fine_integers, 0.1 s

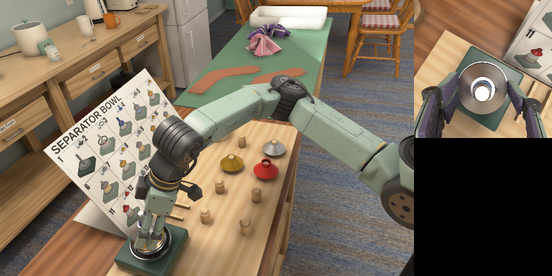R 749 236 104, 36 21 -91, 51 -86 0, 70. Base. Camera 418 532 648, 37 -70 -61, -91 -40 -9
74862,23597,10425,-28570,-7813,-6298,6968,0,0,0

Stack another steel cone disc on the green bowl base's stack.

74762,23595,9625,-28567,-7816,-6278,6284,0,1,0
